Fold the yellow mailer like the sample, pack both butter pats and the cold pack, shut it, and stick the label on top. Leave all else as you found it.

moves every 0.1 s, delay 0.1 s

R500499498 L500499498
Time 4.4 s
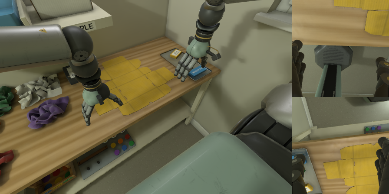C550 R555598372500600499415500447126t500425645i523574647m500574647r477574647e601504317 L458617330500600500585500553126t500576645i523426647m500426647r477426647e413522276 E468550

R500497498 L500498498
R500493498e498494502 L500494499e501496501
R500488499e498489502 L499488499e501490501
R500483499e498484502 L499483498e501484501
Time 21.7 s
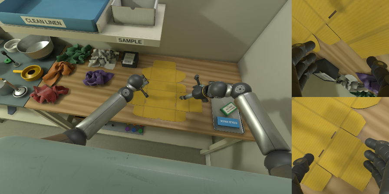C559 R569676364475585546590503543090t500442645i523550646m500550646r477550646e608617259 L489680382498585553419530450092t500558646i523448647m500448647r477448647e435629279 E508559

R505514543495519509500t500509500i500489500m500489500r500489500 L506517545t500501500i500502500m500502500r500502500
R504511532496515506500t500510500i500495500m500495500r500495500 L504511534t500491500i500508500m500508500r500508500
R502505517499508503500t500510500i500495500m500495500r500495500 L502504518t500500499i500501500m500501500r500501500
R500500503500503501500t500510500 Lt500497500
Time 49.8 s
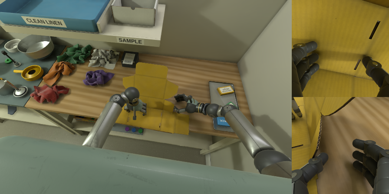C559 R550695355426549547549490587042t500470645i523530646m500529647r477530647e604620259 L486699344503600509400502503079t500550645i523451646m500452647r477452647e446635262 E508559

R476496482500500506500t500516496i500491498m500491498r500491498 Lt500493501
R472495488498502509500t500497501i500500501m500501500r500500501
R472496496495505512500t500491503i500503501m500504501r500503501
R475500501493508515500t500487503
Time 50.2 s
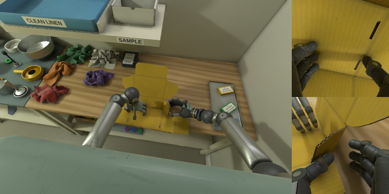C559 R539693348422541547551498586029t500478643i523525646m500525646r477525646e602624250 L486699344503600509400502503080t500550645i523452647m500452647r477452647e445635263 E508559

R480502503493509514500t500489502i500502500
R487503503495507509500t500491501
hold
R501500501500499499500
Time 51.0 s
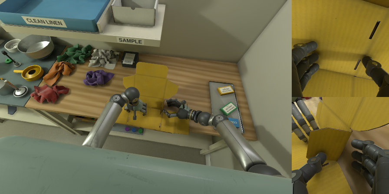C559 R538693348422539549554501584045t500465645i523528647m500528647r477528647e598627248 L487699344503600509400502503079t500550645i523451647m500452647r477452647e446635263 E508559

R535500473510501477500t500504500 Li500507502
R535500465510505475500t500504500 Lt500493500
R528499461510507474500t500504499
R515497460510508474500e510486440
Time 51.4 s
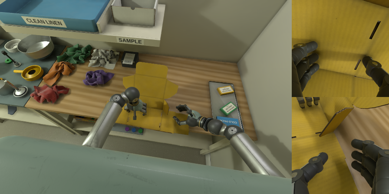C559 R554693335441556558550470581042t500468646i523528647m500528647r477528647e609622230 L486699344502600509400502503080t500550645i523452646m500452647r477452647e445635263 E508559

R502496461510508474500
R494496463510508474500
R490497463510508475500
R489501462510508476500
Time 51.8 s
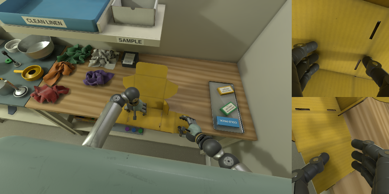C559 R556691318472563572541440568040t500470645i523528647m500528647r477528647e610618205 L486699344502600509400502503080t500550645i523452646m500452647r477452647e445635263 E508559

R487508460509508476500
R485518458509508477500 Li500506503
R483527461508507480500
R483532474505505485500 L499514498
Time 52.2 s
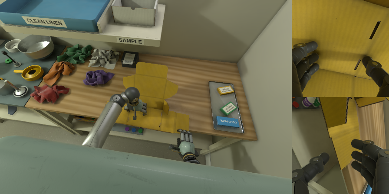C559 R552696300502557582524420555040t500471645i523528647m500528647r477528647e592619188 L487699345503600510400502503079t500550645i523452646m500452647r477452647e445635263 E508559

R482529492503503491500
R481517511501501496500
R481506522497500500500
R485495528493499503500
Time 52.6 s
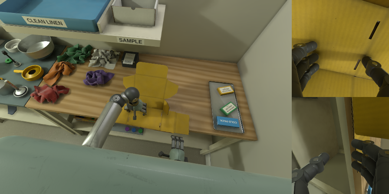C559 R545705298512554584516416552040t500471645i523528647m500528647r477528647e575624188 L487699345503599510400503503079t500549645i523451647m500452647r477452647e446635263 E508559

R487489529489497505500 Li500508502
R487486525486496508500 Lt500494501
R486485519483494510500
R486485510480492512500 Lt500494501
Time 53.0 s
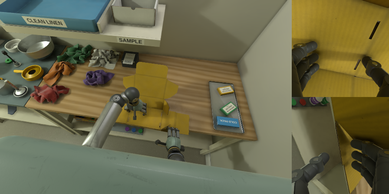C559 R538701308502568573521428566040t500471645i523527646m500528647r477528647e574628194 L487699344503600510400502503079t500549645i523452647m500452647r477452647e445635263 E508559

R488485505480491513500i500502500e524502516
R489488503483492512500e522502517 Lt500494500
R491491503486492510500
R490492504488493508500i500502501
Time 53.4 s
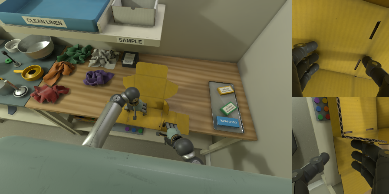C559 R532695310481583552522452585040t500471645i523527646m500528647r477528647e582629200 L487699344502600510400502503079t500550645i523452646m500452647r477452647e445635263 E508559

R486494505490494507500
R485495506493495506500i500502501
hold
R497500502i500501500
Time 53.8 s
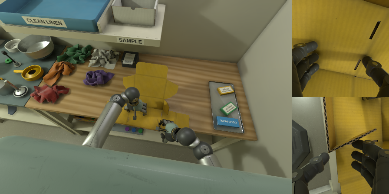C559 R527693311470587540519465592040t500471645i523529647m500528647r477528647e576632206 L487699344503600509400502503079t500550645i523452646m500452647r477452647e446635263 E508559

R499501501499499500500 Lt500495501
hold
Ri500499500
hold
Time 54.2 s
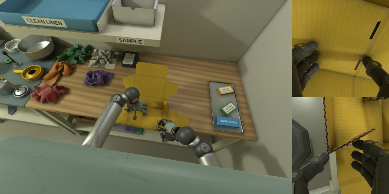C559 R527693311470587539518466592040t500471645i523530647m500528647r477528647e575633207 L487699344502600509400502503080t500550645i523452646m500452647r477452647e445635263 E508559

R498500501t500502501i500497500m500497500r500497500
R496499502500499500500t500506501i500493500m500493500r500493500
R494499503t500509500i500490500m500490500r500490500
R492499504500498500500t500511500i500488500m500489500r500489500
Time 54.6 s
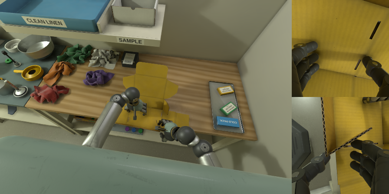C559 R526692312469587538517465592033t500473645i523526647m500524647r477524647e574633208 L487699344502600510400502503080t500550645i523452646m500452647r477452647e445635263 E508559

R492499504500498500500t500506500i500500499m500495500r500494500
R491500504t500501500m500495500r500495500
R489500504500499501500t500504498i500496498m500499499r500499499
R490500503500498501500t500509496i500490498m500497498r500497498 Lt500494500
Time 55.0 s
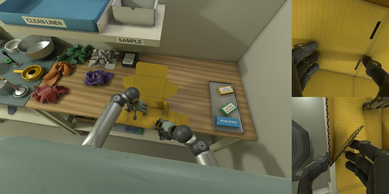C559 R523692313468587538516465593020t500478646i523523647m500516647r477515647e573633210 L487699344502600510400502503080t500550645i523452646m500452647r477452647e445635263 E508559

R491501501t500512495i500489498m500496498r500496498
R491501500500499501500t500512496
R492501500m500497499r500497499
R492501500499499501500i500496499m500497499r500497499
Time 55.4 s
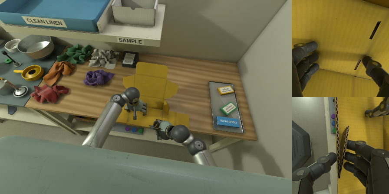C559 R519692312467587537514466593008t500486642i523514645m500512645r477512645e572634210 L487699344503600510400502503080t500550645i523452646m500452647r477452647e445635263 E508559

R494501499t500506498i500495499 Li500506503
R496501500t500505499m500498500r500497500
R497501500i500494499m500498500
Rm500497500
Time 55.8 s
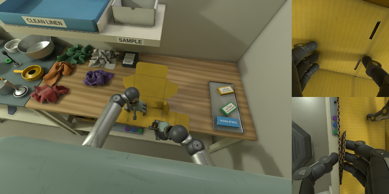C559 R517693312466587536514467593004t500489642i523514645m500510644r477509644e571634211 L487699344503600509400502503079t500550645i523452647m500452647r477452647e445635263 E508559

hold
Rt500503499
Rt500502500i500497500m500498500r500501501
Rt500501500i500498500m500499500 Li500507502
Rt500500501r500502501
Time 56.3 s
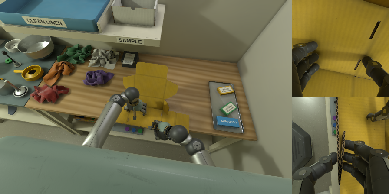C559 R517693312466587536514466593003t500488643i523513646m500509645r477508645e571634211 L486699344503600509400503503079t500550645i523452647m500452647r477452647e445635263 E508559

Rt500500501i500498500 Lt500495501
Rt500499501i500499500m500501500
hold
Rm500502501 Li500506502
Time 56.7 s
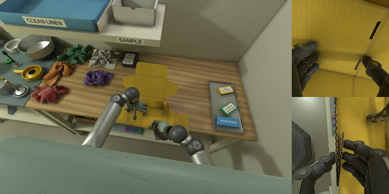C559 R517693312466587536514466593005t500486644i523513646m500509645r477509646e571634211 L487699344503600509400502503080t500550645i523452647m500452647r477452647e445635263 E508559

R501501501m500501501
R503501503500501500500m500499500 Lt500495500
R505500504i500501500m500499499
R506499504500502499500t500499500m500500499r500501500
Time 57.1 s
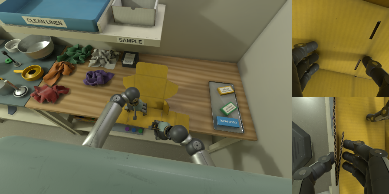C559 R518693312466586537515466593007t500485645i523513646m500510646r477510646e571634211 L487699344502600510400502503080t500550645i523452646m500452647r477452647e445635263 E508559

R507499504i500502500m500501500r500502500
R509499503500501500500t500499499m500502500r500502500
R509499503500501500500t500497499i500504499m500505500r500505500
R509500502500501499500t500493499i500508500m500509501r500510501
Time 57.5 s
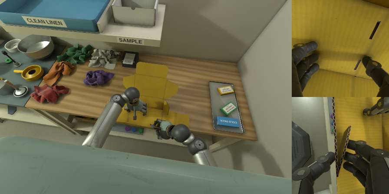C559 R521692313467587537516466593012t500482645i523516647m500511645r477511646e572634210 L487699344503600510400502503079t500550645i523452646m500452647r477452647e445635263 E508559

R509501500500501499500t500489499i500512499m500513501r500513501
R508501498500501499500t500486499i500515499m500514501r500514501
R508501497500501499500t500487499i500514499m500514500r500513500
R511501496500502499500t500489500i500510500m500513500r500512500
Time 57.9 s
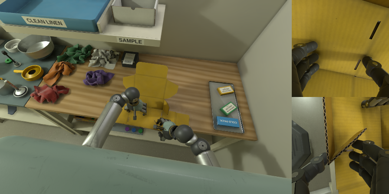C559 R525692313469587538517466592037t500470644i523530646m500525646r477525647e573633209 L487699344503600509400502503079t500550645i523452646m500452647r477452647e445635263 E508559

R515501495t500492501i500507501m500511501r500511500
R523500494500501501500i500503501r500507500e511496491
R528498497500501504500m500503500e515496496
R530496503499499511500e525498510
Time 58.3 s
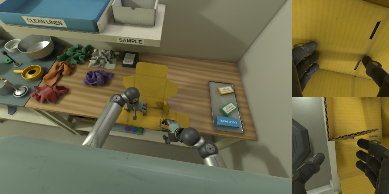C559 R533692310469587539520465592058t500461645i523538647m500537647r477537647e576632206 L487699344503600510400502503079t500550645i523452646m500452647r477452647e446635263 E508559

R527495509498497517500e529500524
R524495513496496523500m500501500 Lt500496501
R519495517495496527500e529498539
R511495519495495528500e535493543
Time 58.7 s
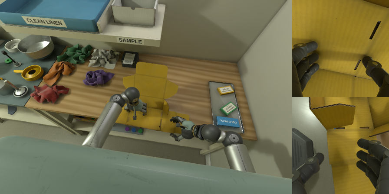C559 R544690314444576535524475594059t500461645i523538647m500538647r477538647e587631214 L487699344503600510400502503080t500550645i523452646m500452647r477452647e445635263 E508559

R506497521496495528500e537489547
R502499522496495528500e531487552
R498499522496495526500e521486557
R496499520497496522500e510487555
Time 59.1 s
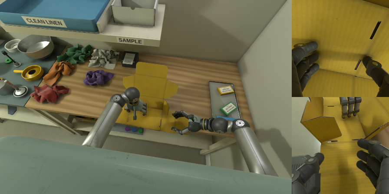C559 R545688322416548525524492597060t500461645i523538647m500538647r477538647e601627234 L487699344502600509400502503080t500550645i523452646m500452647r477452647e445635263 E508559

R497500515498498517500e502489547
R498500508499499509500e499493527 Li500505503
hold
Lt500494500
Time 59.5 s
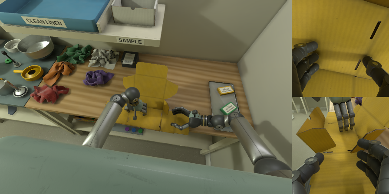C559 R545688327407531521522499598060t500461645i523538647m500538647r477538647e603623253 L487699344502600509400502503080t500550645i523452646m500452647r477452647e445635262 E508559

hold
hold
hold
Rt500494501i500505501m500506501r500506501
Rt500475500i500524500m500525500r500525500
